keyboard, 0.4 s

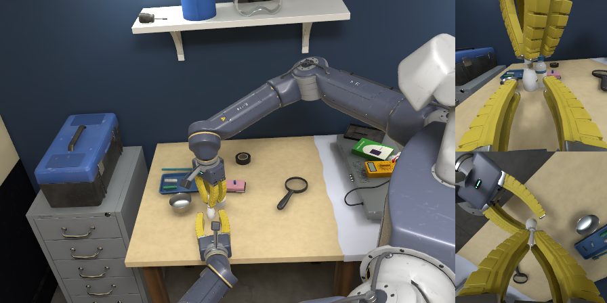R -115 897 999, 0 100 1, -66 0 75, 3. L -125 958 991, -12 0 99, 99 0 12, 47. Camera 1054, -4 58 81, 100 8 0

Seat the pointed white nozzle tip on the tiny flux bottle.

R> x3 L> w2 x40
